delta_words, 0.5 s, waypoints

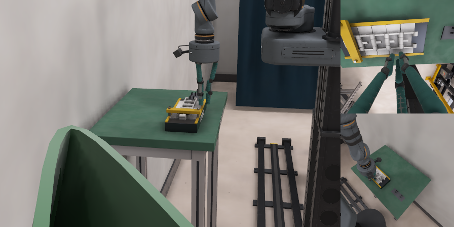R 107 436 1458, 0 100 0, -48 0 88, 16. Camera 490, 0 31 95, 100 1 0

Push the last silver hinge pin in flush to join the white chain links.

R right 5 up 6 tipaway 0
